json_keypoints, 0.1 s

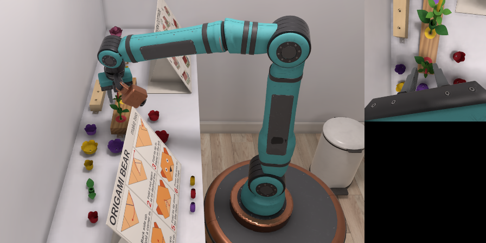R 641 -83 138, 7 -16 -98, -91 -42 0, 38. Base. Camera 296 1019 1048, 7 -74 -67, -100 -10 0
{"arm": {"points": [632.2, -63.4, 256.1, 667.4, -70.7, 138.1, 614.8, -95.0, 138.1]}, "base": [0.0, 0.0, 0.000]}

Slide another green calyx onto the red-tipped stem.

{"arm": {"points": [632.1, -63.6, 256.0, 674.6, -67.6, 137.9, 607.5, -98.6, 137.9]}, "base": [0.0, 0.1, 0.000]}
